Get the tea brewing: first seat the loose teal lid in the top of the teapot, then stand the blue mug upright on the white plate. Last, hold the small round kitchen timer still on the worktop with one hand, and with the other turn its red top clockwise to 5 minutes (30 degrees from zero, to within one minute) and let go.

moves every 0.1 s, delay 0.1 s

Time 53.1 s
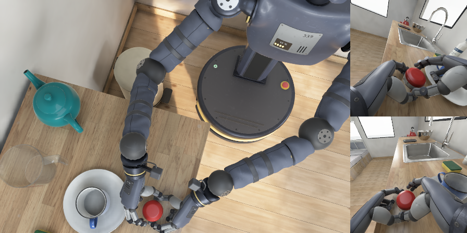C576 R481754246549579462438500421070t515504624i524589625m506590625r490541562l478540558e480758353 L485764244417554513515500599056t516489625i524418626m507419626r490457556l478458550e601737298

R488457510r500500502l500500501 Lt500503500i500497500m500497500
R487451510r500500502 Lt500503500i500496500m500496500
R488452510 Lt499511500i500489500m500489500r500502504l501502503
R490462508r500499501 Lt499509500i500491500l500502506
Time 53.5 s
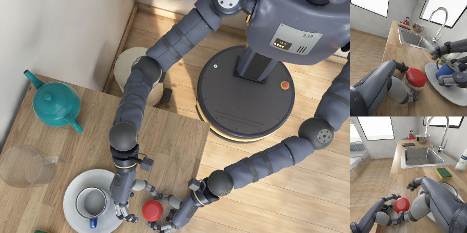C576 R476738250549578461438500422070t515504624i524589625m506590625r490541565l478539559e476749351 L485764244417554513515500599062t516493625i524415626m507415626r490457556l478458550e601737298

R493474505 L501499500r500502507
R497487502 L505495499r500500504l500501509e507495493
L511490498r500500502l501500508e517491487
L520482497t500499500r500500502l501500504e528486481
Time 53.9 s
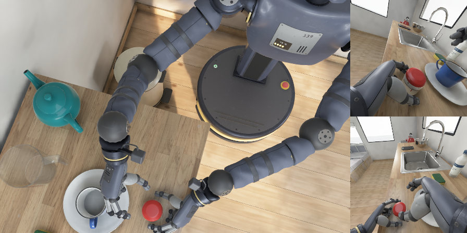C576 R473726252549578462438500421070t515504624i524589625m506590625r490540566l478539559e475742349 L485763245417554512515500599081t515501625i524406626m507406626r490459562l478461557e602737297

L526475496r500500502l500500499e533483479
L530469495r500500502e535481480
R500500501 L530466496r500500502l500500498
L528466496
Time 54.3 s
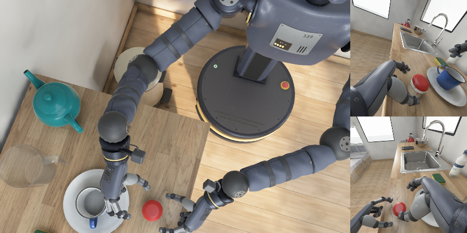C576 R473726252549578462438500421070t515504624i524589625m506590625r490540566l478539559e475742349 L495754243417554512515501599080t515501625i524406626m507406626r490459564l478461560e615730289

L525469497r500501501
L519477498
L513484498
L507492499
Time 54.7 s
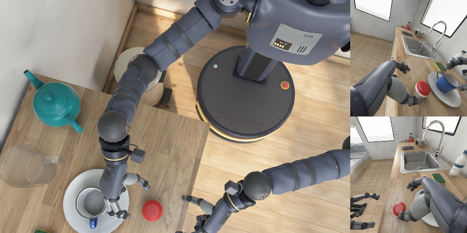C576 R473726252549578462438500421070t515504624i524589625m506590625r490540566l478539559e475742349 L506741241417554512515501599080t515501625i524406626m507406626r490460566l478461560e626724285

hold
hold
hold
hold
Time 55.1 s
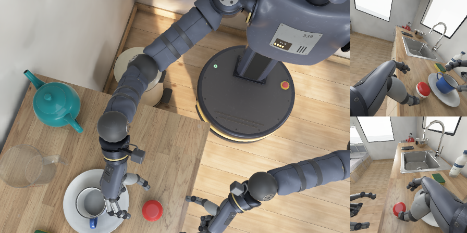C576 R473726252549578462438500421070t515504624i524589625m506590625r490540566l478539559e475742349 L508739241417554513515500599080t515501625i524406626m507406626r490460566l478461560e628724284

hold
hold
hold
hold
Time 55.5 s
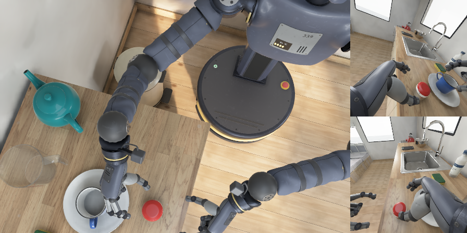C576 R473726252549578462438500421070t515504624i524589625m506590625r490540566l478539559e475742349 L508739241417554513515500599080t515501625i524406626m507406626r490460566l478461560e628724284

hold
hold
hold
hold
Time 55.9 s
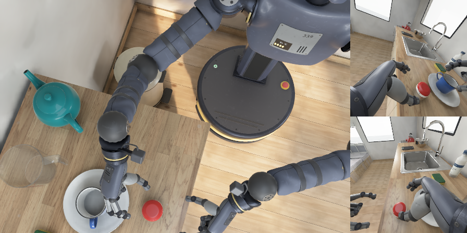C576 R473726252549578462438500421070t515504624i524589625m506590625r490540566l478539559e475742349 L507739241417554513515500599080t515501625i524406626m507406626r490460566l478461560e628724284

hold
hold
hold
hold
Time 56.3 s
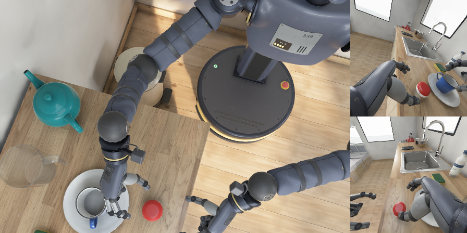C576 R473726252549578462438500421070t515504624i524589625m506590625r490540566l478539559e475742349 L507739241417554513515500599080t515501625i524406626m507406626r490460566l478461560e628724284

done
